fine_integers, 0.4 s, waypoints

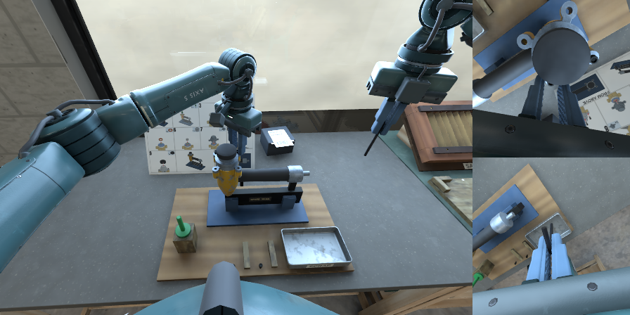R 451 -326 353, 0 1 -100, -39 -92 -1, 4. L 531 -30 246, 0 -1 -100, 71 70 0, 19. Base. Head -3 42. Camera 113 -4 592, 74 -4 -67, -5 -100 0
45146,-32646,35330,-30728,6226,74,431,53079,-3002,24579,12157,28892,-122,1868,0,0,0,-523,7389

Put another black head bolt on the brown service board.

45134,-32643,35295,-30727,6227,75,36,53065,-3004,24285,12040,28967,7,1368,-63,27,2,-556,7386
